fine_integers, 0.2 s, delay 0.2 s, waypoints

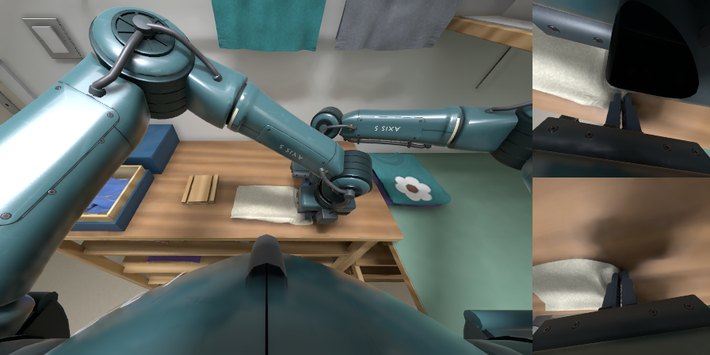R 410 -112 15, -21 10 -97, 1 -99 -10, 4. L 346 -117 15, 21 9 -97, 0 -100 -9, 5. Base. Head 0 48. Camera 107 0 427, 67 0 -74, 0 -100 0
41034,-11152,1541,-30221,-260,3211,435,34624,-11661,1479,-30355,127,-3152,530,0,0,0,16,8385

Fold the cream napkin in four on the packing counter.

41033,-10952,1141,-30355,-226,3236,619,34624,-11461,1079,-30320,146,-3102,0,4,16,1,16,8382
